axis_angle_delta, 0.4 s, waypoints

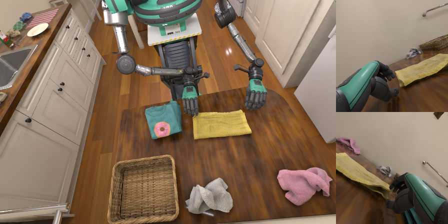R 376 42 819, 63 -3 -78, 78 -4 63, 30, tips 15 27 124, 21 72 125, 4 70 125, -13 70 122, -28 71 109. L 394 303 817, 57 -37 -73, -79 2 -62, 28, tips 15 -25 124, 21 -68 125, 4 -68 126, -13 -69 121, -28 -71 110. Base. Camera 853 16 1556, -56 -13 -82, 7 98 -20

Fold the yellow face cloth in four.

right position: -1.1 0.0 0.9; rotation: -0.07 1.00 0.02 2.4; gripper: 3.2; thumb: 0.0 -0.4 0.0; index: 0.0 -0.3 0.0; middle: 0.0 0.0 0.1; ring: 0.0 0.1 0.0; little: 0.0 0.2 0.0
left position: -1.2 0.7 0.9; rotation: 0.51 0.82 0.27 3.5; thumb: 0.0 0.0 0.0; index: 0.0 0.0 0.0; middle: 0.0 0.0 0.0; ring: 0.0 0.1 0.0; little: 0.0 0.0 0.0
